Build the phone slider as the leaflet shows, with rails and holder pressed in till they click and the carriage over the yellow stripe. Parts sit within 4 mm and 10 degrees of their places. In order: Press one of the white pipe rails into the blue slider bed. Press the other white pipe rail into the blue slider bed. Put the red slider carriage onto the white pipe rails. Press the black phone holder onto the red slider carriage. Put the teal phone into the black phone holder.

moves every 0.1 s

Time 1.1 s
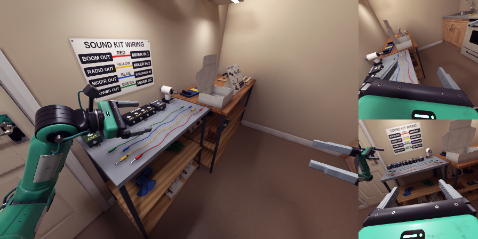C532 R598569309433520571573501568110e631633214 L466555338573528563552539424110e371614291 E508533

R500499499 L499499499
R500498499 L499498499
R499496499e500497500 L500496499e500497500
R499493499e500493500 L500493499e501494500
R499489499e500490500 L499489499e501491499
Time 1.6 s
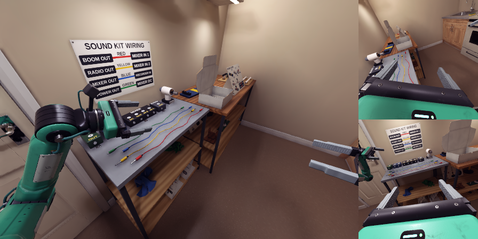C532 R598569309433520571573501568110e631633214 L466555338573528563552539424110e371615291 E508533

R500486499e500487500 L499486499e500487499
R500483499e500484500 L500483499e500484499
R500480499e500481500 L500481498e500482500
R499477499e501479501 L500478498e501479501
R499475499e503477502 L499475499e501477503
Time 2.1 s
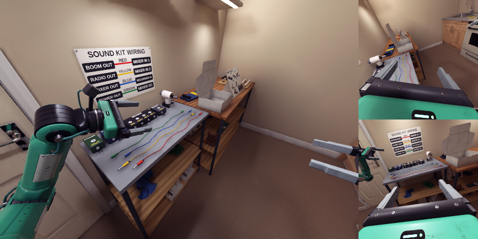C532 R598568309433520571573501568110e632634214 L466554338573528563552539424110e371615291 E508533

R499475499e503477502 L499474499e500477504
R500477499e502478501 L499476499e500478502
R500479499e500480500 L499479499e500480500
R499480498e499480500 L500480499e500481499
R499478498e500479501 L500479499e501480500
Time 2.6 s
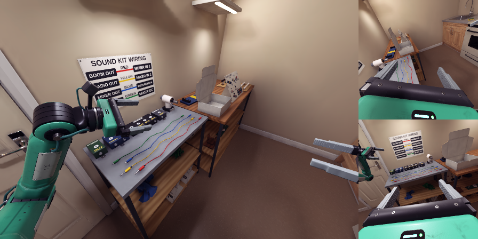C532 R598568308433520571573501568110e632633215 L466553338573528563552539424110e371614292 E508533

R500477499e501478501 L499478499e501480500
R500478499e501478501 L499478499e500479500
R499480499e500480500 L499479499e500480499
R499479499e500480500 L499479499e500480500
R499479499e500480500 L500480499e501481500
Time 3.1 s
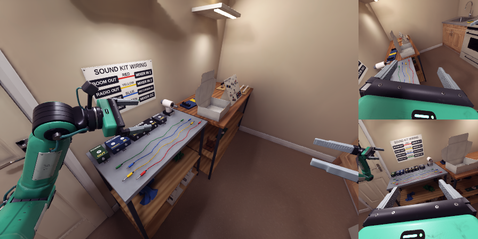C532 R598567309433520571573501568110e632633215 L466553338573528563552539424110e371614292 E508533

R500478499e501479501 L500479499e501480501
R500479499e500480501 L499479498e500480500
R499480499e500480500 L499479498e500481499
R499480498e499480499 L499480499e501481499
R500478498e500479500 L500479499e501480500
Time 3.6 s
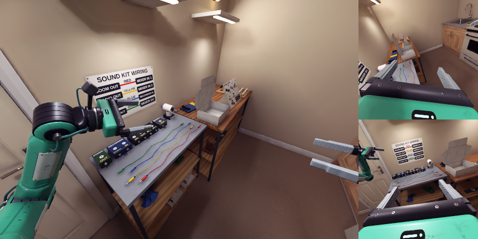C532 R598568308433520571573501568110e632633215 L466553338573528563552539424110e371614292 E508533

R500478499e500479501 L500479499e500480500
R499478499e501479501 L499478499e500479501
R499479499e501480501 L499478499e500480501
R499480499e500480500 L499479498e501481500
R500479499e500479500 L499479498e501480500
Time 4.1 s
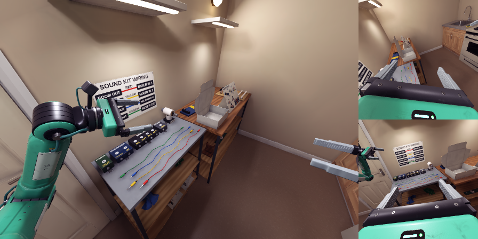C532 R598567308433520571573501568110e632633215 L466553338573528563552539424110e371614292 E508533

R500479498e500480500 L500480499e500481499
R499479498e500480501 L500479499e500480500
R499480499e500480501 L499480499e500481499
R499479499e500480501 L499480499e500481499
R499479499e500479500 L499479498e501481500
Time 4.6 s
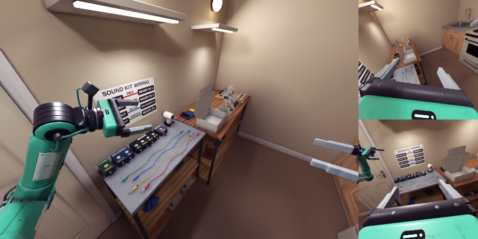C532 R598568308433520571573501568110e632633215 L466553338573528563552539424110e371614292 E508533

R500478499e501478500 L499477498e501479501
R500479499e500479500 L500478499e500480500
R499477498e501478501 L500478499e500479501
R499478498e501479501 L499478499e500480501
R500479499e500480501 L499480498e500481500
